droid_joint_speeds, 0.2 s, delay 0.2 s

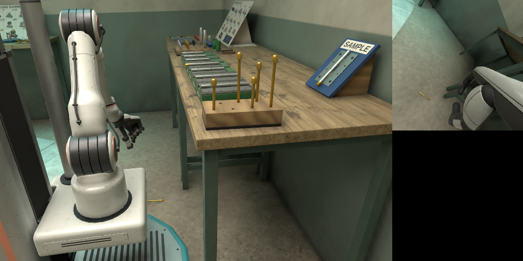R joints -93 23 126 -108 25 95, 117 543 461, 30 -5 -95, 15 99 0, 13, tips 25 43 154, 24 93 157, 9 62 105, -14 57 93, -30 55 85. Torso joints 149. Base. Camera 244 -710 1118, 13 89 -43, 99 -16 -2

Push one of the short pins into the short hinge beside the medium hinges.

[0.00, 0.00, -0.01, 0.02, 0.00, -0.03, 0.91, 0.000, 0.000, 0.000, 0.000, 0.000, 0.000, 0.000, 0.000, 0.000, 0.000, 0.000, 0.000, 0.000, 0.000, 0.000, -0.093, 0.000, 0.000, 0.00]
